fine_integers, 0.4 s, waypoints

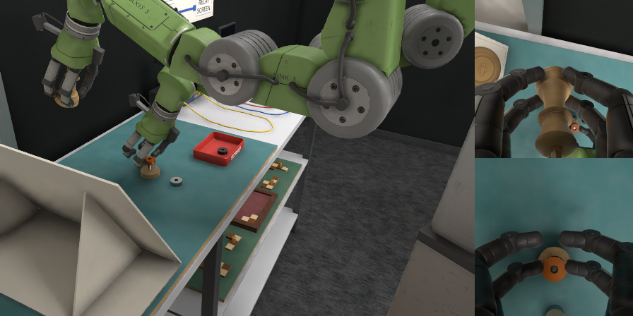R 551 255 855, 42 18 -89, 40 -91 0, 14, tips 18 -18 129, 18 13 129, -18 19 131, -18 -20 131. L 586 396 1034, 39 15 -91, 59 -80 13, 17, tips 19 16 145, 18 -18 146, -18 -19 145, -18 20 146. Base. Camera -225 635 1352, 65 -58 -50, -63 -77 7
55147,25507,85468,-29044,-6139,-6988,1430,1842,-1777,12938,1842,1253,12881,-1842,1945,13064,-1842,-1959,13078,58614,39621,103378,-28885,-9946,-6748,1748,1935,1560,14460,1842,-1788,14560,-1842,-1934,14537,-1842,1999,14595,0,0,0

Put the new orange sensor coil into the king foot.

55160,25488,84433,-29014,-6135,-6998,1427,1842,-1763,12935,1842,1330,12866,-1842,1362,12868,-1842,-1363,12868,58643,39603,103408,-28892,-9937,-6679,310,1815,1110,14318,1842,-692,14149,-1842,-826,14135,-1842,703,14174,-1,9,-4
